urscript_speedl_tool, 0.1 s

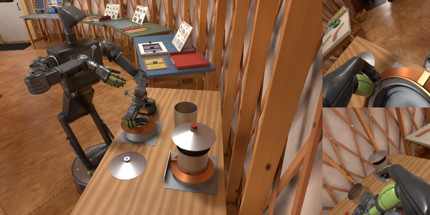R -249 513 1166, 80 48 37, 39 6 -92, 96, tips 15 -12 123, 21 106 124, 4 106 125, -13 107 122, -28 104 102. L -227 835 1133, 0 100 5, 55 -4 83, 0, tips 16 -40 124, 21 -53 125, 5 -52 125, -12 -46 121, -27 -50 109. Base. Camera 943, -2 53 85, 100 4 0

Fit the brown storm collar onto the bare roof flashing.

speedl(in_tool([0.000, 0.000, 0.000, 0.00, 0.00, 0.00]), a=5) # right
rq_move(0) # right
set_thumb([0.000, 0.000, 0.000]) # right
set_index([0.000, 0.000, 0.000]) # right
set_middle([0.000, 0.000, 0.000]) # right
set_ring([0.000, 0.000, 0.000]) # right
set_little([0.000, 0.000, 0.000]) # right
speedl(in_tool([-0.018, 0.020, 0.014, -0.06, -0.06, -0.04]), a=5) # left
rq_move(254) # left
set_thumb([0.000, 0.000, 0.000]) # left
set_index([0.000, 0.000, 0.000]) # left
set_middle([0.000, 0.000, 0.000]) # left
set_ring([0.000, 0.000, 0.000]) # left
set_little([0.000, 0.000, 0.000]) # left
set_base([0.000, 0.000, 0.00])
